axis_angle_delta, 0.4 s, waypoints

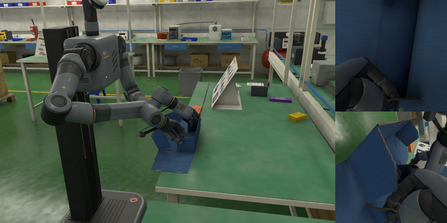R 493 -187 836, 60 3 -80, -7 100 -1, 0, tips 14 38 121, 24 51 123, 6 54 123, -13 57 120. L 518 31 838, 29 53 -79, -89 45 -2, 0, tips 14 -38 122, 24 -51 123, 6 -57 124, -14 -61 121. Base. Camera 665 -1320 1413, -18 92 -35, 98 19 -2

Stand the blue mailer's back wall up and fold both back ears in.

right position: -0.3 -0.5 -0.4; rotation: 0.03 0.20 0.98 3.7; gripper: 0.1; thumb: 0.6 2.1 -0.9; index: -0.1 -1.3 -0.5; middle: 0.0 -0.7 -0.4; ring: 0.0 0.0 0.0
left position: 0.1 0.2 -0.5; rotation: -0.34 0.60 0.73 2.4; gripper: 0.1; thumb: 1.0 -2.3 -1.0; index: 0.0 0.4 -0.2; middle: 0.0 1.2 -0.6; ring: 0.0 0.3 -0.2
base: 0.0 0.0 -0.1
